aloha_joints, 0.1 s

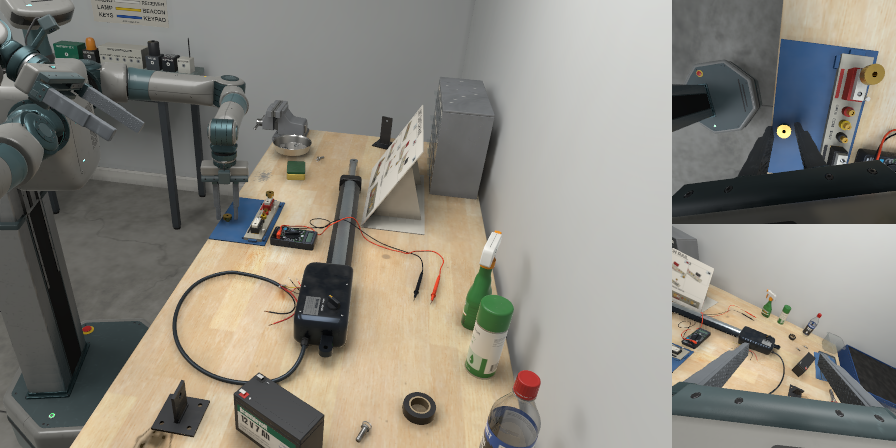R joints 29 90 46 141 -87 111 40, 360 -492 1360, 83 -24 -50, -12 -96 27, 128. L joints 84 10 -90 105 -95 90 5, 500 -59 927, -1 0 -100, 100 0 -1, 39. Torso joints 716. Base. Camera 620 -1434 1721, 13 85 -51, 99 -12 6
[1.474, 0.173, -1.577, 1.831, -1.664, 1.572, 0.092, 0.30, 0.507, 1.571, 0.795, 2.462, -1.521, 1.930, 0.695, 1.00, 0.716, 0.000, 0.000, 0.000]

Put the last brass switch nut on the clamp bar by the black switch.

[1.475, 0.172, -1.576, 1.828, -1.663, 1.573, 0.089, 0.13, 0.507, 1.571, 0.795, 2.462, -1.521, 1.930, 0.695, 1.00, 0.716, 0.000, 0.000, 0.000]
